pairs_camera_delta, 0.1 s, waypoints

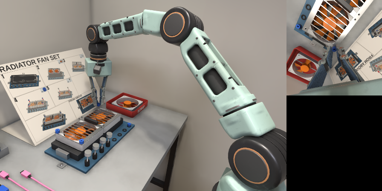R -193 23 885, -9 90 42, -91 9 -40, 14. Base. Camera 505, 9 -90 -42

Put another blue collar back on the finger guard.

position x=+0 y=+1 z=+1 rotation rx=+0.0 ry=+0.0 rz=+0.1 grip=-5 | base forward=-1 left=+0 turn_left=+0.0
